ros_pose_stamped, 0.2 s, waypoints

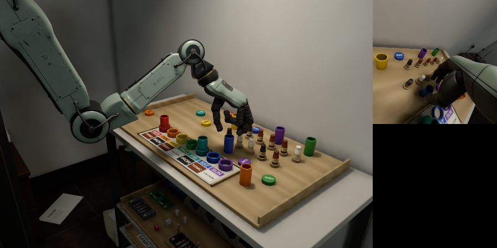R 612 153 100, 0 0 -100, 97 -24 0, 43, tips 19 25 149, 30 87 150, 9 87 150, -13 48 79. Base. Camera 485 -733 528, -1 90 -43, 100 1 0
pose: {position: {x: 0.6118, y: 0.1534, z: 0.0996}, orientation: {x: -0.789, y: -0.615, z: 0.001, w: 0.001}}
gripper: {position: 0.0426}
thumb: {thumb_x: 0.0194, thumb_y: 0.0255, thumb_z: 0.1485}
index: {index_x: 0.0304, index_y: 0.0871, index_z: 0.1502}
middle: {middle_x: 0.0086, middle_y: 0.0872, middle_z: 0.1501}
ring: {ring_x: -0.0134, ring_y: 0.0484, ring_z: 0.0793}
base: {forward: 0.0000, left: 0.0000, turn_left: 0.000}

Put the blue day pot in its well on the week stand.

pose: {position: {x: 0.6117, y: 0.1532, z: 0.0951}, orientation: {x: -0.798, y: -0.603, z: 0.001, w: 0.001}}
gripper: {position: 0.0421}
thumb: {thumb_x: 0.0193, thumb_y: 0.0256, thumb_z: 0.1485}
index: {index_x: 0.0304, index_y: 0.0870, index_z: 0.1502}
middle: {middle_x: 0.0086, middle_y: 0.0873, middle_z: 0.1500}
ring: {ring_x: -0.0134, ring_y: 0.0490, ring_z: 0.0788}
base: {forward: 0.0002, left: 0.0000, turn_left: 0.001}
